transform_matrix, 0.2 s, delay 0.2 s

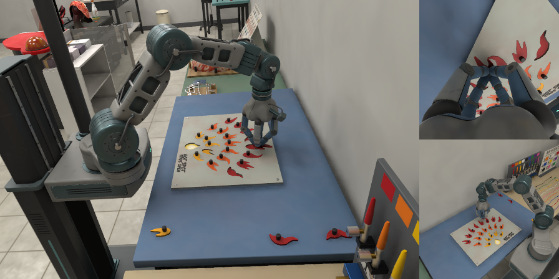R 549 67 61, -6 3 -100, -97 24 7, 6, tips 0 -12 157, 13 0 157, 0 13 157, -12 0 158. Base. Camera 459 -831 642, -7 84 -53, 100 2 -9
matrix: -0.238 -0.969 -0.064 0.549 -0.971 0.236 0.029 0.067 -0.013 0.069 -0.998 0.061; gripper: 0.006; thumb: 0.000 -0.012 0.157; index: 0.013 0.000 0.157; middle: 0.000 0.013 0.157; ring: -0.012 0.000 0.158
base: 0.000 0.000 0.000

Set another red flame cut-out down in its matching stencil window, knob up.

matrix: 0.083 -0.992 -0.091 0.529 -0.996 -0.086 0.036 0.103 -0.043 0.087 -0.995 0.054; gripper: 0.000; thumb: 0.000 -0.001 0.152; index: -0.002 0.000 0.148; middle: 0.000 -0.004 0.148; ring: 0.006 0.000 0.147
